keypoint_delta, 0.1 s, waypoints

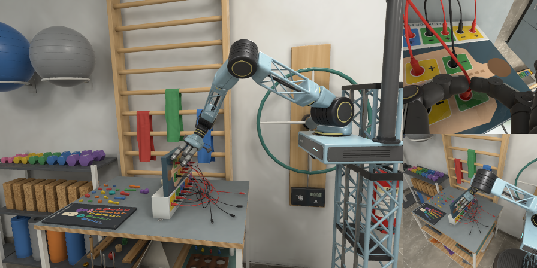R -117 349 1287, -52 79 -32, -7 -42 -91, 0, tips 0 -13 157, 30 105 172, 0 9 159, -30 105 171. Camera 1394, -1 15 99, 100 4 0

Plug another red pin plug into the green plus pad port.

R502499500502507512500495486t500492501i500514491m500510501r500519486
